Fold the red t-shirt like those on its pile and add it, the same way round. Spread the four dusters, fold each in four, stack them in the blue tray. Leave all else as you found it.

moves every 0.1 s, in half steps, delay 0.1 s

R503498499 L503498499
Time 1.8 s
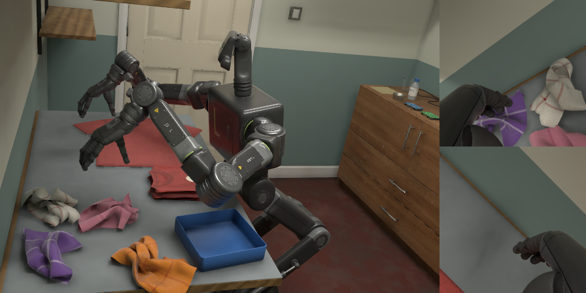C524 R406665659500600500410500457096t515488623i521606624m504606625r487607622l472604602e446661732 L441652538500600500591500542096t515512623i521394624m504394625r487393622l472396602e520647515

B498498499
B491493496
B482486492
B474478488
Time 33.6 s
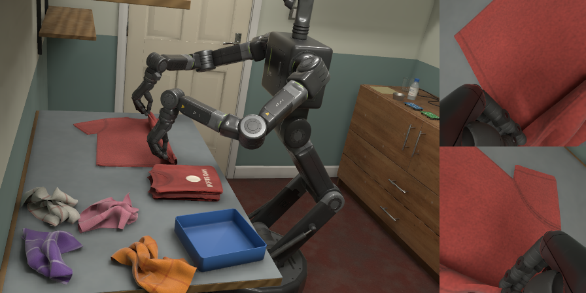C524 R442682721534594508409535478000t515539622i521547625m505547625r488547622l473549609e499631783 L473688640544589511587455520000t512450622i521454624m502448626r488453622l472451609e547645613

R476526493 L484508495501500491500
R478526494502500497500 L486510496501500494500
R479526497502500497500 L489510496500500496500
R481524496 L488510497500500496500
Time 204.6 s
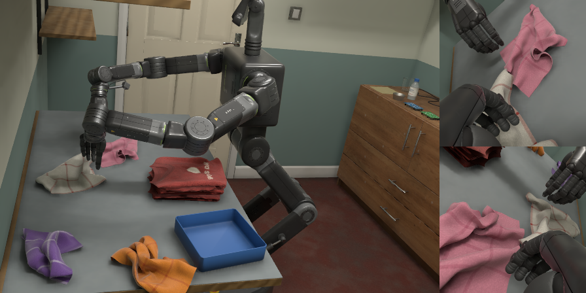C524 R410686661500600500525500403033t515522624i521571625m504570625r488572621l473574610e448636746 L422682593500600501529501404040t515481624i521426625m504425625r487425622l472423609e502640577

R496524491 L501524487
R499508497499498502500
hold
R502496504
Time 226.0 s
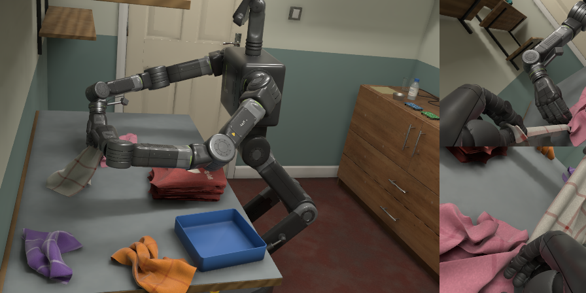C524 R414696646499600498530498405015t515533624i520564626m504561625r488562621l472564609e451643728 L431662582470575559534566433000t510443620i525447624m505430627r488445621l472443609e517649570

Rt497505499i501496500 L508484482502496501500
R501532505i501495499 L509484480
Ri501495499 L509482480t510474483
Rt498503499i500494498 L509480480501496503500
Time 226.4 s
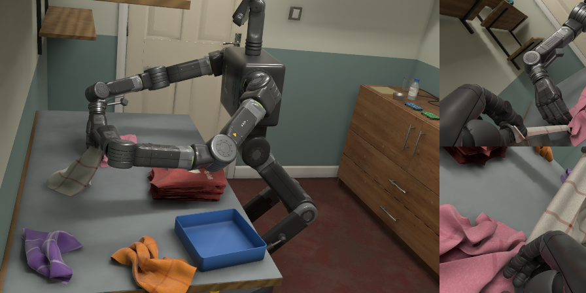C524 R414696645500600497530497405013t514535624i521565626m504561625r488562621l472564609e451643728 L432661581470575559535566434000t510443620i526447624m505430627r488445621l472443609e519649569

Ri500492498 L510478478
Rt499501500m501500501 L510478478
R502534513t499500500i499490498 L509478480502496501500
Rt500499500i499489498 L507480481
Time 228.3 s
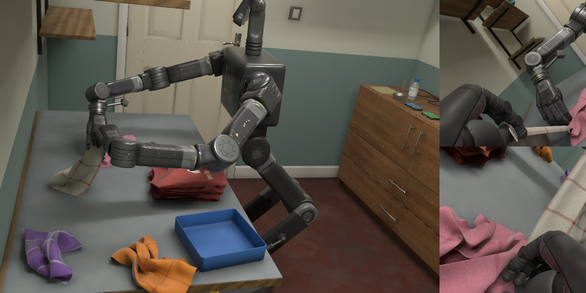C524 R414696644499600496530497405011t513535623i521560625m504562625r488559621l472561609e452643727 L434660579469575558536566434000t510441619i525448624m505428628r488445621l472443609e520649568

Rt502506499i500497500
Rt503506498i500495499
hold
Rt502502499i500497499l500499500 L503484483
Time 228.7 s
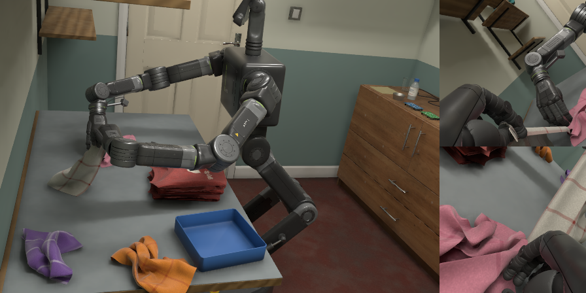C524 R414696644500600496530496405008t514538622i521561625m504562625r488557621l472559609e452643727 L434660579469575558536566434000t510441619i525448624m505428628r488445621l472443609e520649568

R500542516t502501500 L504482481
Rt502504500i500496500 L505480480
Rt502506499i500494499m500497499 L504480477
Rt502507498 L505478475
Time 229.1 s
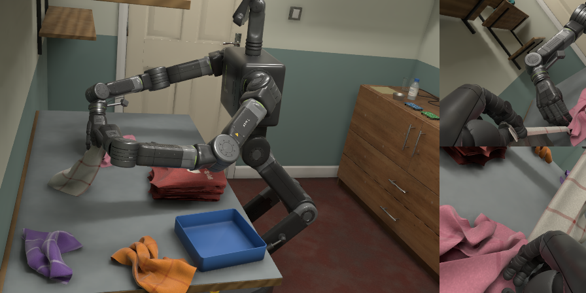C524 R414696644500600495530496405008t514539623i521561625m504562625r488557621l472558609e452643727 L434659578470575558536566434000t510440619i525448623m505428628r488445621l472443609e520649568

Rt502504499i500495499 L505478475t510477485
Rt502501500i500496499m500499500 L506478474m499519492
Rt501497501 L508478475
R499542518t500496501i500498500 L508476475
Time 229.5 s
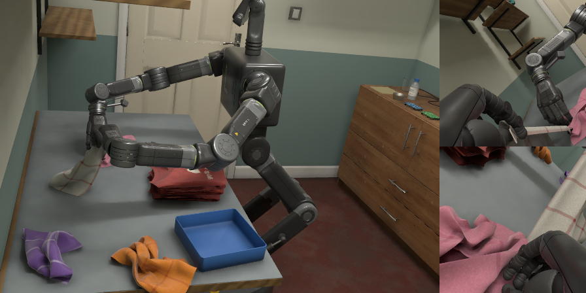C524 R414696644500600495530495405004t515542622i521562624m504560624r488557621l472558609e452644727 L434659577470575558536566434000t510440619i525449623m505427628r488445621l472443609e520648568

L506474474
R498544520 L506474474
Rt500498501i499496500 L507474472t510477485
Rt500499501i499495500 L507474472
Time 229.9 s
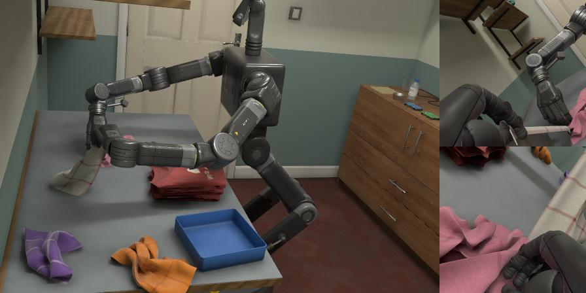C524 R414696643500600494530495405005t515541622i521562624m504560624r488557621l472558609e452644727 L435658576470576558536565434000t510440619i525449623m504427629r488445621l472443609e520647568

Rm500499500 L507472472
L507474472i495513494
Rm500499500 L508474470
Rt500496501i500495500 L508474470
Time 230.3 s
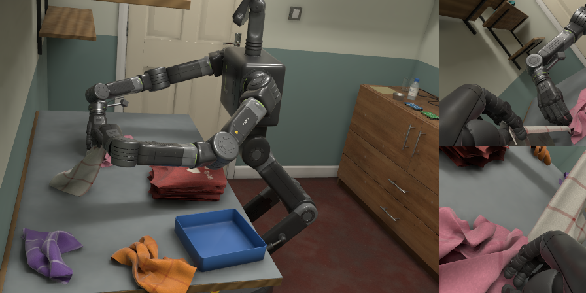C524 R414696643501600494530494405006t515541622i521565626m504561624r488557621l472558609e452644727 L435658575470576558536565434000t508440618i523449623m504427629r488445621l472443609e519646568

Rt500495501m500500501 L508472470i497514493
Ri500493499r500499500 L507472472i497515493
Rt500496501
hold
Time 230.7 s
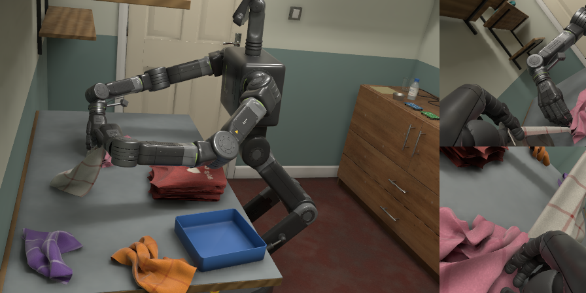C524 R414696643501600493530493405014t515538623i521573627m504561625r488556621l472558609e452644727 L436657573470576558537565434000t505440618i520448624m503427629r488445621l472443609e519646567

Rt500496501 Li499516492
Rt500497501
hold
Rt500498501 Li496512494
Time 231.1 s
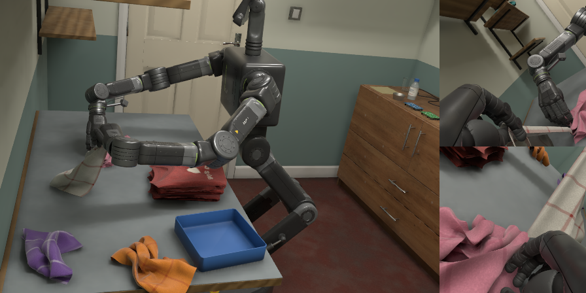C524 R414696643501600493530493405014t515538623i521573627m504561625r488556621l472558609e452644727 L436656573470576558537565434000t508439618i524452622m504427628r488445621l472443609e519645567

Ri500486498
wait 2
Rt500497501
Ri500486498
Rt500496501
hold
Ri500487498 L503480483
Rt500495501 L502484489
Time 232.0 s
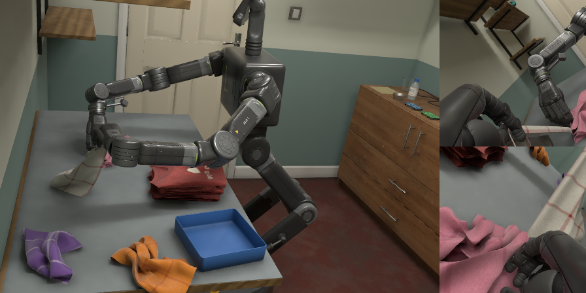C524 R414696643501600493530493405014t515538623i521574627m504561625r488556621l472558609e452644727 L436657573470576558537565434000t507439618i522451623m503427628r488445621l472443609e519645567

L499488497
Rt500496501 L497492501
Rt500498501i500486498 L495496504502496504500
Rt500501500i500485497 L493498508
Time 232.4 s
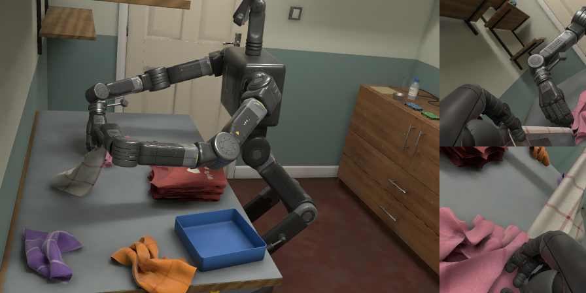C524 R414696643501600493530493405014t515537623i521573627m504561625r488556621l472558609e452644727 L435657575469575558537566434000t506439618i522451623m503428628r488445621l472443609e520647567

Rm500499499 L494500510
hold
L496498502
Rt500502499i500484497
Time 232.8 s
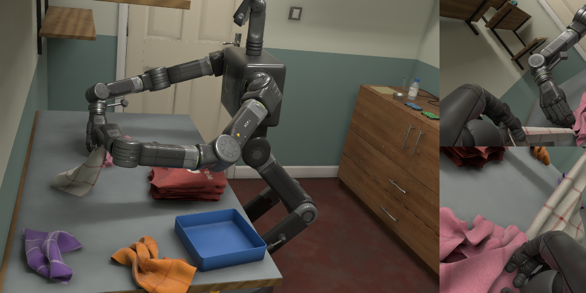C524 R414696643500600494530494405014t515538623i521573627m504560624r488556621l472558609e452644727 L435658576468575558537567435000t506439618i522451623m503428628r488445621l472443609e521648568

Rt501504499i500483497
Rm500499500
Rt500504499i500483497
R498542520515500502500t500501500r500501500l500501500 L498502499
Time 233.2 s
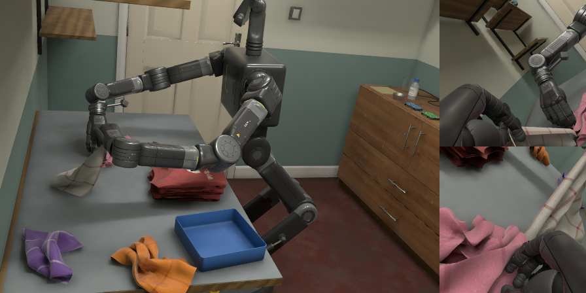C524 R414696643501600493530493405009t516542622i521573627m504559624r488556621l472558609e452644727 L434658576468574558536567435000t506439617i522451623m503428628r488445621l472443609e521648568

R498534520518500501500t500495501i500487498m500503501r500505500l500504500 L499514495
R498528520520500502500t499488502i500492498m500506501r500509500l500508500 L500526493498500499500
R498520520521500503500t499486503i500493499m500507501r500510500l500508500 L500534493
R498514515i501491498l501507500 L501540494
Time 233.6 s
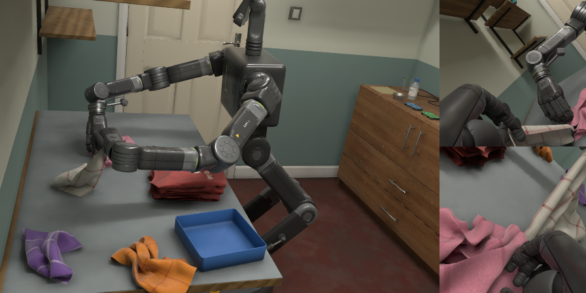C524 R414696644501600499530499405022t515533624i520576627m504564625r488564621l472565609e451642726 L434663575468575558537566435000t506439617i522451623m503428628r488445621l472443609e520649568

R500510507i501488498 L503544495498498499500
R501506498t500498500i500486497 L503544495
R503502495i500485497l500501500 L505542496496500500500
R502496492506500501500i499486497 L505540496
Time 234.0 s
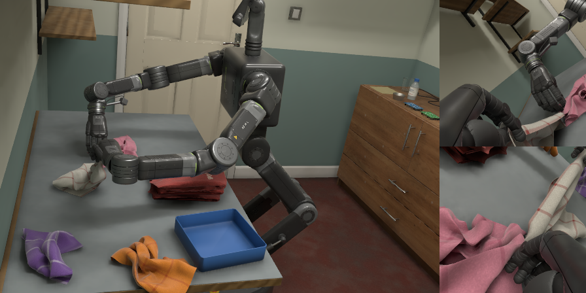C524 R414696643500600503530503405025t515528625i521569625m504566625r488567621l473569609e451641724 L434671573468576557538566434000t506439617i522451623m503428628r488445621l472443609e520651569

R502490489 L505534496
R503488488i500503501 L504524498498500499500
R504492493i500507502
L502502504
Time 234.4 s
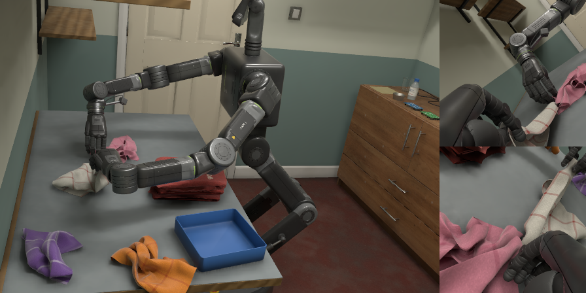C524 R414695641500600505530505405022t515527624i521563624m504566625r488567621l473569609e452639720 L435678572468577556537564433000t506439617i522451623m503428628r488445621l472443609e518652571

hold
hold
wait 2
R503488499499502502500
R505476496496506502500
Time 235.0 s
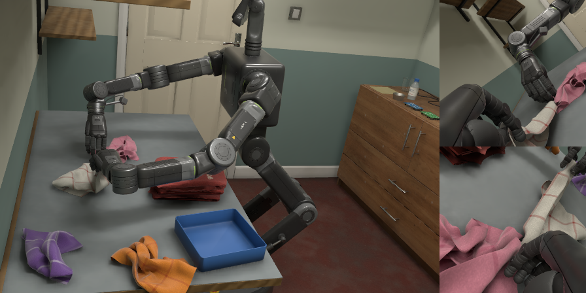C524 R414694640500600505530505405023t515527624i521566625m504566625r488567621l473569609e452639721 L435678572468577556538564433000t506439617i522451623m503428628r488445621l472443609e519652571

R506470494496508502500
R505470491496510502500
R506476485495510504500
R508482482495512504500
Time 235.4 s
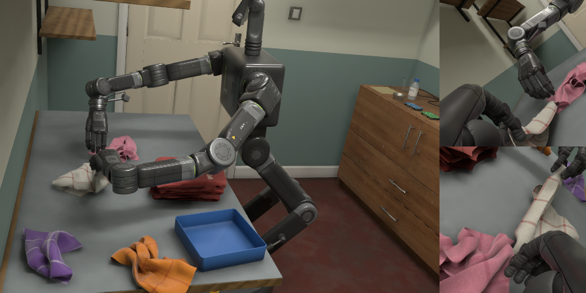C524 R415689638498600503524503403023t515527624i521566625m504566625r488567621l473569609e451638723 L435678572468577556538564433000t506439617i522451623m503428628r488445621l472443609e519652571

R510490478497514505500
R511496474498514503500
R514500469498514503500e503494483
R514502469498514503500
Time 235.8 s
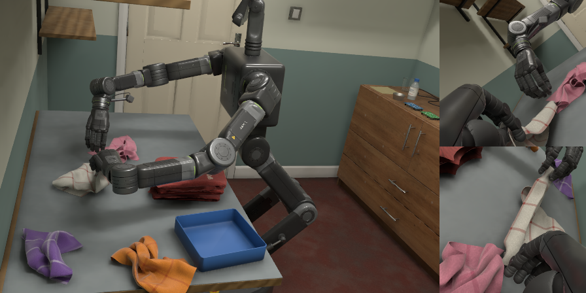C524 R416688633495600501515502401023t515527624i521566625m504566625r488567621l473569609e451638722 L435678572468577556538564433000t506439617i522451623m503428628r488445621l472443609e519652571

R510502476500512504500
R505506487501510503500
R503514495499506502500
R503522499
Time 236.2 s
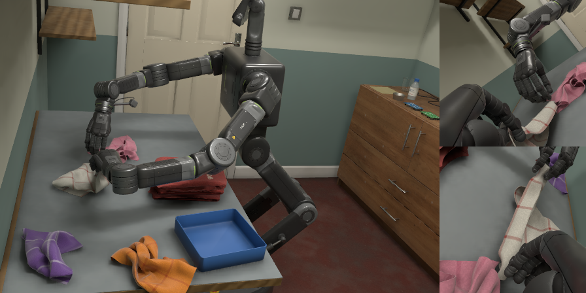C524 R418689628493600502507502400023t515527624i521566625m504566625r488567621l473569609e452638721 L435678572468577556538564433000t506439617i522451623m503428628r488445621l472443609e519652571

R502526504
R501524503
hold
R503504502
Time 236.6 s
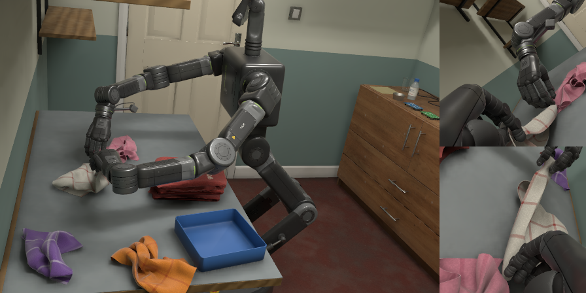C524 R418694628493600501506502400023t515527624i521566625m504566625r488567621l473569609e453640720 L435678572468577556538564433000t506439617i522451623m503428628r488445621l472443609e519652571

Ri500501500
hold
hold
hold
R501502503
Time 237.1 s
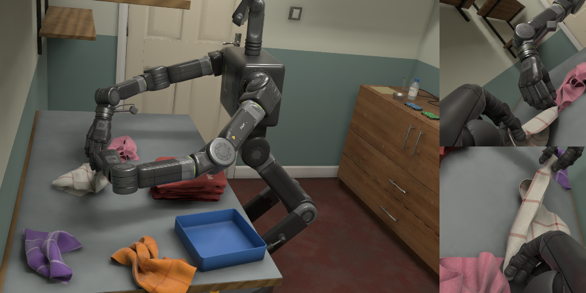C524 R418694628493600501506502400024t515527624i521566625m504566625r488567621l473569609e453641720 L435678572468577556538564433000t506439617i522451623m503428628r488445621l472443609e519652571

R501506503i501501501
R501510503
R501514503
R501520503
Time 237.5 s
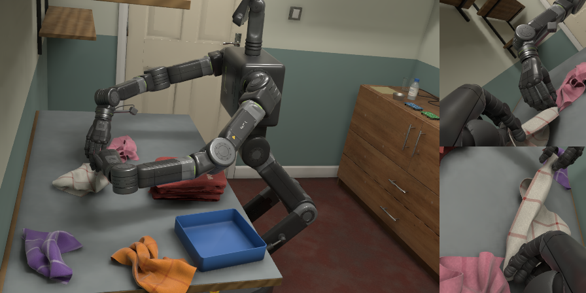C524 R418695628493600500506501400023t515527624i521565625m504566625r488567621l473569609e453641720 L435678572468577556538564433000t506439617i522451623m503428628r488445621l472443609e518652571

R500524504
R500530507i500504501
R499534509i500506501
R498536511i500507502
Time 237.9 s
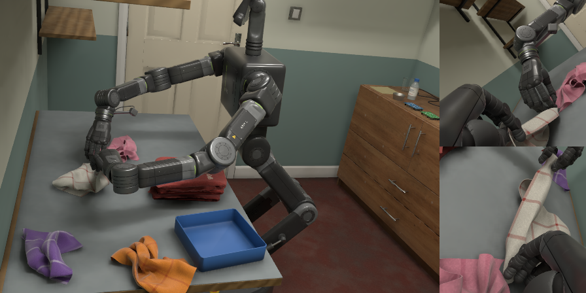C524 R418696627493600499506499400022t514527624i521562624m504566625r488567621l473569609e453642719 L435677572468577556537564433000t506439617i522451623m503428628r488445621l472443609e518652571

R498538511t501501500i500508502
R498540511i501509503
hold
R497542510i501510503
Ri501511503
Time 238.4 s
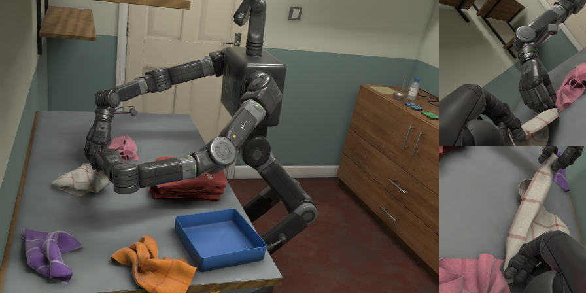C524 R418696627493600499507499400023t514527624i521562624m504566625r488567621l473569609e454642719 L436677573468577556537564433000t506439617i522451623m503428628r488445621l472443609e518652571

R498544511i501512504
Ri501513504
Rt502502500
Ri501515503
Ri501516503
L497500498
Ri501517503 L498498496500498500500
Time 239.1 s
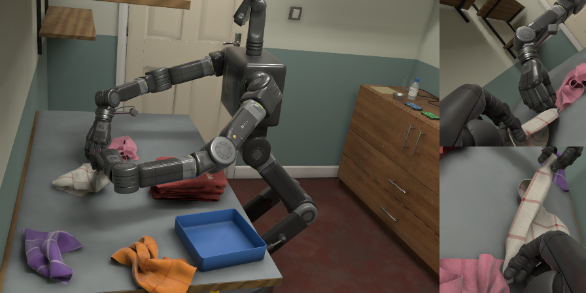C524 R418696627493600498507499400023t515527624i521562624m504566625r488567621l473569609e454642719 L436677573468577556537564433000t506439617i522451623m503428628r488445621l472443609e518652571

Rt502502500i501518503 L501496494
L502494492503498499500e512494491
Rt502502500i501519503 L502494492503498499500e510494492
Ri501519503 L502494489
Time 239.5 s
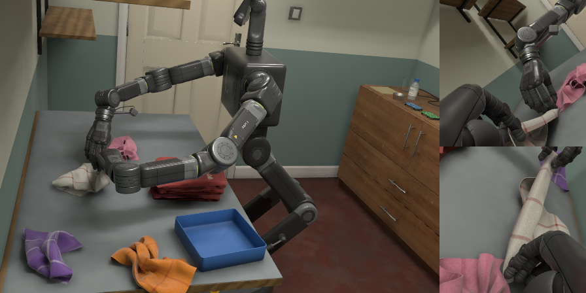C524 R418696627493600498507499400022t515527624i521563625m504566625r488567621l473569609e454642719 L437677572467576556538564434000t506439617i522451623m503428628r488445621l472443609e519652570

Ri501520503 L502494489500498500500
Ri501520503 L503492488500496500500
Ri501520503 L504492486502496501500
R498544508i501520503 L505492484
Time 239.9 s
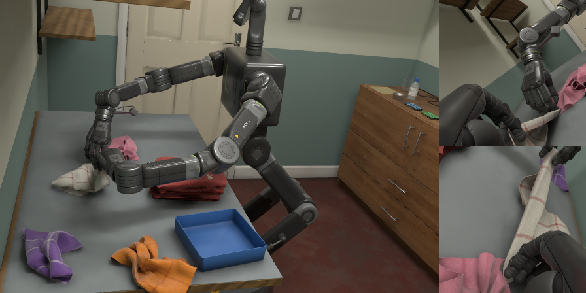C524 R418696627493600498507499400022t515528624i521565625m504566625r488567621l473569609e454642719 L437675571467576555539565435000t506439617i522451623m503428628r488445621l472443609e521651569

Rt502501500i501520503 L505490484502496501500
Ri501520503 L506490482
L507488481502496501500
L506488478502496501500
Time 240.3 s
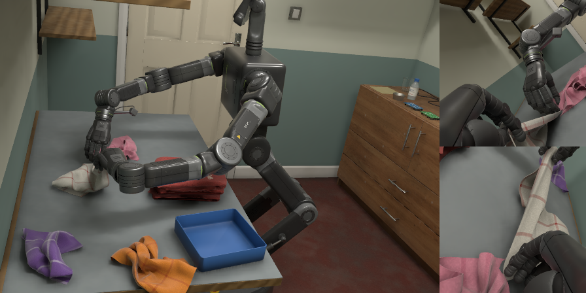C524 R418696627493600497507498400023t515528624i521567626m504566625r488567621l473569609e454642719 L438675570466576556540565435000t506439617i522451623m503428628r488445621l472443609e523652568

Rt501500500 L506488478
Ri501515501 L507486476501494503500
Rt499499500 L508486475
Ri501510500 L510486476502494501500
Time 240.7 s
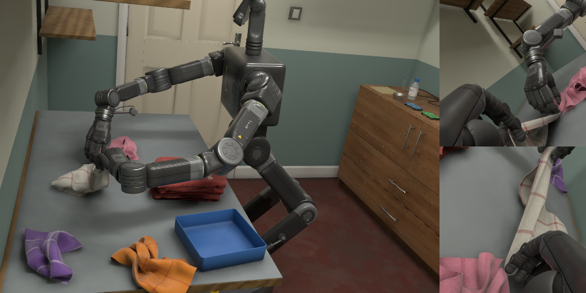C524 R418696627493600496507497400026t517529624i521574627m504566625r488567621l473569609e453643719 L439674568465576555541565436000t506439617i522451623m503427628r488445621l472443609e525652568

Ri501506501 L510484476
Rt499499500i501501501 L509484477
Ri501497501 L507484476502496504500
Ri501493500 L508484475502494504500
